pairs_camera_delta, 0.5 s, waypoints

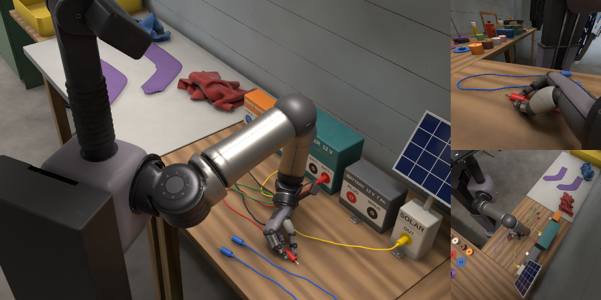R 152 251 1219, 37 93 -8, -87 31 -39, 4, tips 13 26 105, 14 48 106, 6 37 57, -8 34 51. Base. Camera 974, 0 -78 -63

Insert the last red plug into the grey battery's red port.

position x=+27 y=-64 z=-18 rotation rx=-0.3 ry=-16.5 rz=-13.8 grip=-4 thumb thumb_x=+2 thumb_y=+15 thumb_z=-5 index index_x=+3 index_y=-17 index_z=-7 middle middle_x=+0 middle_y=+1 middle_z=-4 ring ring_x=+0 ring_y=+1 ring_z=-3
